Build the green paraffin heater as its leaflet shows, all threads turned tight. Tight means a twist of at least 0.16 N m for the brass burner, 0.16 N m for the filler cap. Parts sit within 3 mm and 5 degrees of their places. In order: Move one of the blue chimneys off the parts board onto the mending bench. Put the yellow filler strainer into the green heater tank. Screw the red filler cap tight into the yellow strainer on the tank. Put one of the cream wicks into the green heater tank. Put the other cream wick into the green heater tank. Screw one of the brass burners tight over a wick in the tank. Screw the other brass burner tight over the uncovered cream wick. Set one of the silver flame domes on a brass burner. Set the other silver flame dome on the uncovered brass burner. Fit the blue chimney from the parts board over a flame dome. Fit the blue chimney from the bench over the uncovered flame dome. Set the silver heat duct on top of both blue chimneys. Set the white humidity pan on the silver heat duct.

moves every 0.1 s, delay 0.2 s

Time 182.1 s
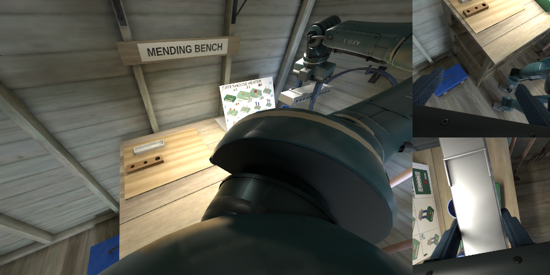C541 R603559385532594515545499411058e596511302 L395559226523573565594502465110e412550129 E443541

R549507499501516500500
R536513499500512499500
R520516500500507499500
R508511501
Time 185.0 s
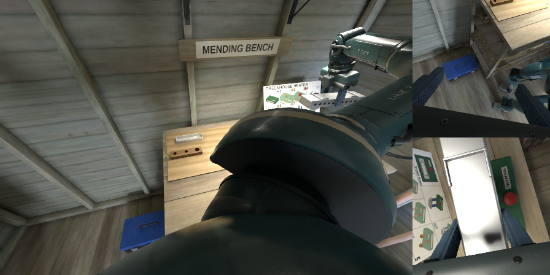C541 R629565385536593506517500402058e596516307 L395559226523573565594502465110e412550129 E443541

R500508500
hold
hold
hold
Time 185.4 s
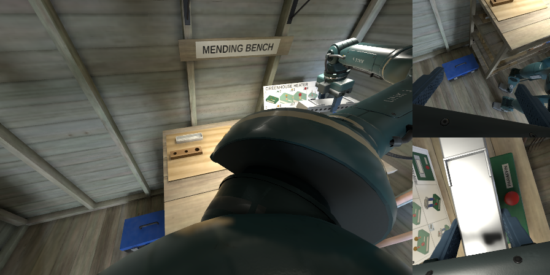C541 R629572385536593506518499402058e597518307 L395559226523573565594502465110e412550129 E443541

R508503498
R516506497
R514510497
R506512499
R501511500
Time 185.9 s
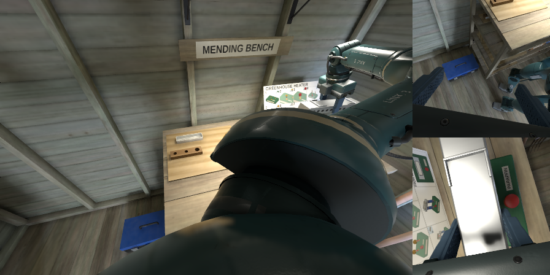C541 R632573385536593506518499402058e597519307 L395559226523573565594502465110e412550129 E443541

R500510499
R500510499
R500511500
R500507500
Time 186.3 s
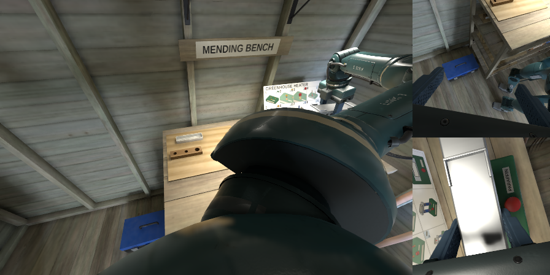C541 R634578384536593506518499402058e598521308 L395559226523573565594502465110e412550129 E443541

hold
hold
R500500500500500500512
hold
